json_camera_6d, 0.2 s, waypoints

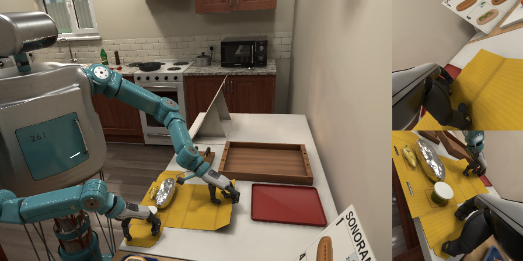R -174 330 887, 8 91 41, 95 -20 25, 62, tips 14 6 124, 21 83 125, 4 83 125. L 111 264 988, 33 91 26, -82 14 56, 28, tips 16 -17 107, 16 -77 107, 6 -43 74. Base. Camera 670, -7 -91 -41
{"right": {"position": [-0.174, 0.330, 0.887], "rotation": [-0.310, -0.373, 0.875, 0.948, -0.196, 0.252], "gripper": 0.062, "thumb": [0.014, 0.006, 0.124], "index": [0.021, 0.083, 0.125], "middle": [0.004, 0.083, 0.125]}, "left": {"position": [0.111, 0.264, 0.988], "rotation": [-0.470, 0.393, -0.791, -0.820, 0.137, 0.555], "gripper": 0.028, "thumb": [0.016, -0.017, 0.107], "index": [0.016, -0.077, 0.107], "middle": [0.006, -0.043, 0.074]}, "base": [0.000, 0.000, 0.000]}

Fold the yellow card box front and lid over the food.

{"right": {"position": [-0.176, 0.342, 0.891], "rotation": [-0.305, -0.374, 0.876, 0.950, -0.186, 0.251], "gripper": 0.058, "thumb": [0.015, 0.011, 0.124], "index": [0.021, 0.083, 0.126], "middle": [0.004, 0.083, 0.125]}, "left": {"position": [0.110, 0.267, 0.988], "rotation": [-0.462, 0.395, -0.794, -0.819, 0.154, 0.553], "gripper": 0.027, "thumb": [0.017, -0.016, 0.107], "index": [0.017, -0.074, 0.107], "middle": [0.006, -0.043, 0.074]}, "base": [0.000, 0.000, 0.000]}
